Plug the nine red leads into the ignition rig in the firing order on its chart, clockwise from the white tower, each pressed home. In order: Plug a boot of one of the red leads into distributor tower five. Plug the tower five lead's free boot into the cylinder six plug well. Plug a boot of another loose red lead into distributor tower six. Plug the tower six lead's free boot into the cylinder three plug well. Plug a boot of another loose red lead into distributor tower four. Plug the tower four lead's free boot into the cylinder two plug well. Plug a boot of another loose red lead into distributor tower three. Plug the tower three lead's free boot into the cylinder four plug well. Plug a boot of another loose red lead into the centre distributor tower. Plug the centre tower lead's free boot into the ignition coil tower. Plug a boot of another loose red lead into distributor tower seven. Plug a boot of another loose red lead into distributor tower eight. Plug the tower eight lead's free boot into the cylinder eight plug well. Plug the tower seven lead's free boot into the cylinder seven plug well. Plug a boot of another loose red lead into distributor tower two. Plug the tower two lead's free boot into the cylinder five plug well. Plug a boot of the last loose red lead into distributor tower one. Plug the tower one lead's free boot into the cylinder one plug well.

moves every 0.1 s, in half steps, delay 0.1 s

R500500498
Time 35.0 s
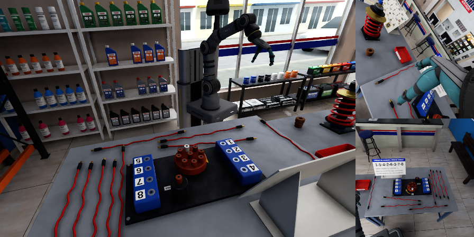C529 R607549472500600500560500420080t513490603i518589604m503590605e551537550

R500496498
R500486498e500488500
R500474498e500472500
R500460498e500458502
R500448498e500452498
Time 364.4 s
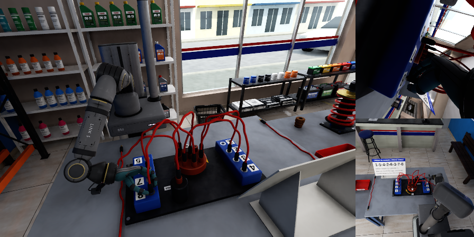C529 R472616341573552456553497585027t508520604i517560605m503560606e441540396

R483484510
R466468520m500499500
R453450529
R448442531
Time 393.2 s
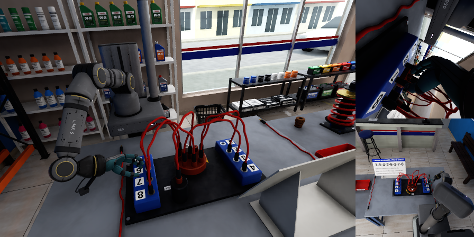C529 R460608355587548490511501599030t513519604i517560605m504564605e422537396

R472468503
hold
hold
hold
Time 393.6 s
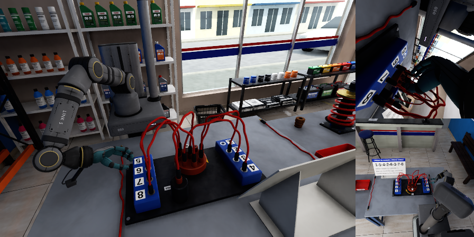C529 R454602356587548490511501599028t513519604i517560605m503560605e420533399

hold
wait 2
R512516497500500496500
R525532495501500492500
R537544494503502490500
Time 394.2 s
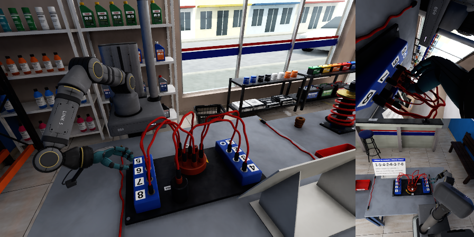C529 R454602356588547490510501599028t513519604i517560605m503559605e420534398

R541546492503502490500
R545544493501502490500
R545542495501500492500
R539532494
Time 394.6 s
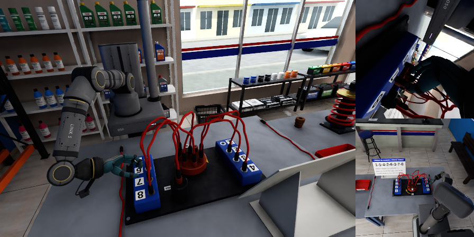C529 R462611354591541491511499599028t513519604i517560605m503559605e422542395

R530522497500500498500
R518510498
hold
hold
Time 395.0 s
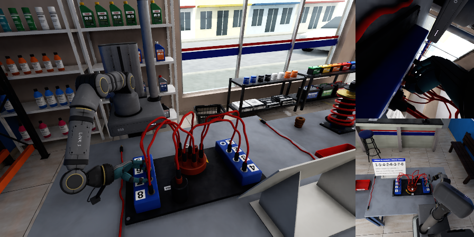C529 R468615354591539491511498599028t513519604i517560605m503559605e424546393

hold
Rt500501500i500499500m500497500
Rt500503500i500496500m500495500
Rm500495500
R500500500t500504500i500496500m500495500
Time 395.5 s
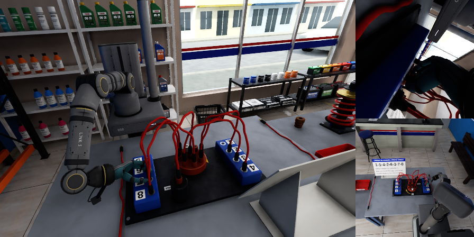C529 R468615354591539491511498599023t513521604i517558605m503556605e424546393

Ri500496500m500495500
Rt500503500i500496500m500495500
Rt500503500i500496500m500495500
Rt500503500i500496500m500500499
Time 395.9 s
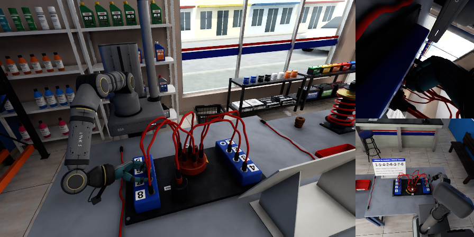C529 R468616354591539491511498599015t513524604i517553605m503551606e424546393

Rt500504500i500496500m500501499
Rt500499500i500496500
Rt500504499i500498499m501496499
Rt501512496i500492497m501493498
Rt502521492i499488494m501491497
Rt502521492i499487495
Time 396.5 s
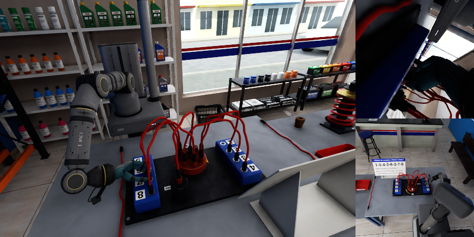C529 R468615354591539491511498599011t513527604i518550605m504551605e424546393

Ri499487495m500491497
Rt502517494i500489496m500492497
Rt501513496i500491497m500493497
Ri500492497
hold
Rt501515495i500491497
R500500498502500498500t502520492i499488495m500491496
R500500496514500500500
R503500494526500499500t502517494i499489496m500492497
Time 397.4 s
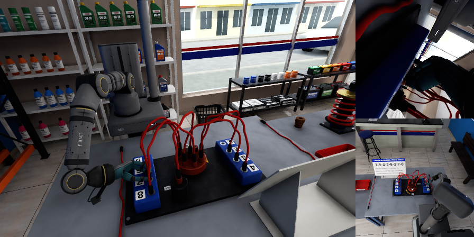C529 R468615354591539491511498599009t513528604i518549605m503550606e424546393

R505500494528500499500t502519493i500488495m501491496
R505502494520500500500t503522491i500486494m501489495
R504504496512500499500t504524490i499484493m501488494
R504508496
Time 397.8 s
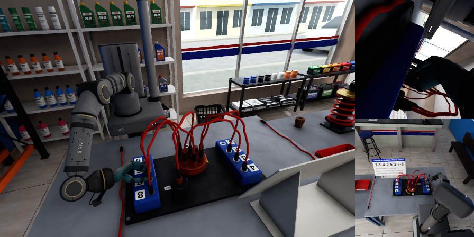C529 R468615353592540497511484598009t512529604i518549605m504552606e424553392

R504512496504500498500m500487493
R505514494504500500500m500486493
R505516494
R502516496
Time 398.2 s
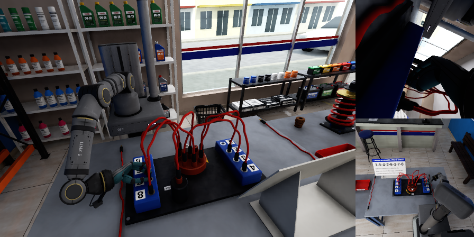C529 R468616353592539498510480598009t510530603i517549605m503552606e424556392

R500514498500502502500t506523490m501487495
R500514500498502502500
R502514502496500504500
R504512502492500503500
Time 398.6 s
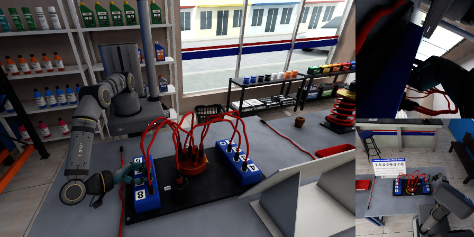C529 R468617353592539498511481597008t509530603i516549605m502553607e424556392

R504510502488500503500
R506508501486500502500
hold
R506510501496500504500
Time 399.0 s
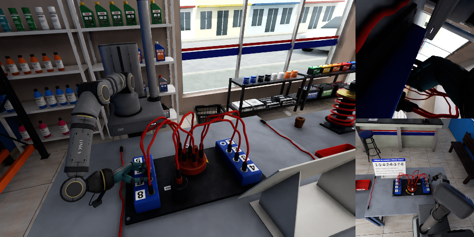C529 R468617353592539495511488599008t508530603i516549605m502552606e424552392

hold
hold
hold
R506504501490500503500
